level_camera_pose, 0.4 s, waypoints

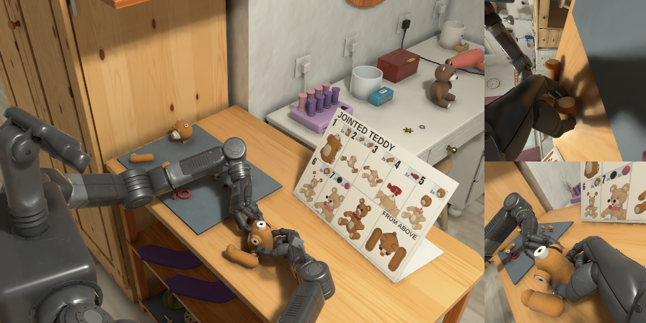R 56 984 935, -79 42 44, 47 -3 88, 28, tips 17 19 124, 15 78 126, 6 45 62, -10 43 56, -22 42 51. L 36 1006 1023, 62 71 -33, 46 0 89, 28, tips 15 -25 124, 23 -68 125, 6 -68 125, -10 -43 56, -22 -42 51. Base. Camera 1028, 0 61 80, 100 1 0
R514746484421542544547497588028t500500500i500500500m500500500r500500500l500500500 L509751506562571467546500589028t500500500i500500500m500500500r500500500l500500500 B500500500

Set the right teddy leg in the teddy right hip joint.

R514746484421542544547497588013t499523494i503475495l501499500 L508752504562571468546500589013t501477493i499511497m500512496l501501500
